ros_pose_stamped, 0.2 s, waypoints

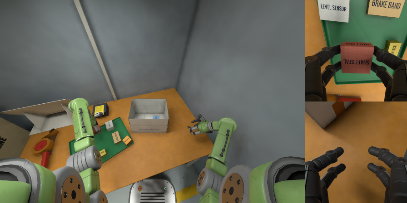R 483 -300 116, 40 41 -82, 71 -71 0, 45, tips 19 -30 146, 18 31 147, -18 31 147, -18 -30 147. L 453 412 130, -7 1 -100, -84 -54 6, 50, tips 18 34 146, 18 -32 146, -18 -33 146, -18 33 146. Base. Head 0 48. Camera 112 0 815, 67 0 -74, 0 -100 0
right_pose: {position: {x: 0.4835, y: -0.3002, z: 0.1156}, orientation: {x: -0.881, y: -0.364, z: -0.277, w: 0.117}}
right_gripper: {position: 0.0450}
right_thumb: {thumb_x: 0.0188, thumb_y: -0.0304, thumb_z: 0.1464}
right_index: {index_x: 0.0184, index_y: 0.0306, index_z: 0.1465}
right_middle: {middle_x: -0.0184, middle_y: 0.0309, middle_z: 0.1469}
right_ring: {ring_x: -0.0184, ring_y: -0.0302, ring_z: 0.1465}
left_pose: {position: {x: 0.4529, y: 0.4118, z: 0.1302}, orientation: {x: 0.877, y: -0.479, z: -0.036, w: 0.012}}
left_gripper: {position: 0.0499}
left_thumb: {thumb_x: 0.0183, thumb_y: 0.0339, thumb_z: 0.1464}
left_index: {index_x: 0.0184, index_y: -0.0320, index_z: 0.1463}
left_middle: {middle_x: -0.0184, middle_y: -0.0328, middle_z: 0.1464}
left_ring: {ring_x: -0.0184, ring_y: 0.0331, ring_z: 0.1463}
base: {forward: 0.0000, left: 0.0000, turn_left: 0.000}
head: {pan: -0.002, tilt: 0.837}

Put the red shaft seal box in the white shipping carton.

right_pose: {position: {x: 0.4829, y: -0.2999, z: 0.1161}, orientation: {x: -0.881, y: -0.365, z: -0.278, w: 0.116}}
right_index: {index_x: 0.0184, index_y: 0.0311, index_z: 0.1464}
right_middle: {middle_x: -0.0184, middle_y: 0.0310, middle_z: 0.1469}
right_ring: {ring_x: -0.0184, ring_y: -0.0309, ring_z: 0.1467}
left_pose: {position: {x: 0.4861, y: 0.3595, z: 0.1624}, orientation: {x: 0.850, y: -0.524, z: -0.042, w: 0.012}}
left_gripper: {position: 0.0351}
left_thumb: {thumb_x: 0.0183, thumb_y: 0.0228, thumb_z: 0.1441}
left_index: {index_x: 0.0184, index_y: -0.0149, index_z: 0.1424}
left_middle: {middle_x: -0.0184, middle_y: -0.0153, middle_z: 0.1426}
left_ring: {ring_x: -0.0184, ring_y: 0.0156, ring_z: 0.1425}
base: {forward: 0.0001, left: 0.0001, turn_left: 0.000}
